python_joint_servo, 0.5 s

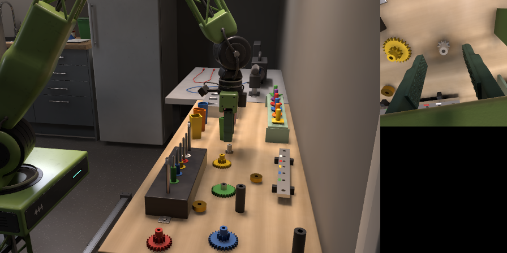R joints -19 26 124 0 30 19, 640 196 51, 0 0 -100, 0 100 0, 54. Torso joints 544. Base. Camera 718 -779 426, -18 93 -33, 98 19 0
arm.servo_j([-0.327, 0.447, 2.167, -0.001, 0.525, 0.328])
arm.gripper.move(0.054)
torso.move(0.544)
base.move(0.000, 0.000, 0.000)

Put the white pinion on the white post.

arm.servo_j([-0.324, 0.487, 2.185, -0.001, 0.468, 0.325])
arm.gripper.move(0.026)
